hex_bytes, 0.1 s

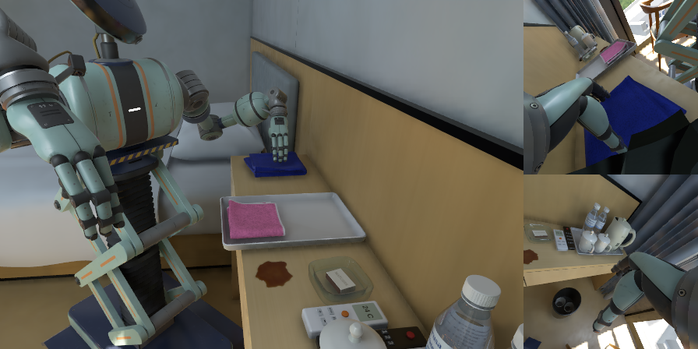R -218 221 366, 0 100 0, 79 0 -61, 96, tips 15 -12 123, 21 106 124, 4 106 125, -13 107 122. L 63 436 1116, 1 100 -7, -7 8 99, 96, tips 15 12 123, 21 -106 124, 4 -106 125, -13 -107 122. Camera 489, 1 42 91, 100 -3 0

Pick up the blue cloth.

80080080080080080000080080080080080080080080080080080080080080281A7FB80481C000800800800800800800800800800800800800
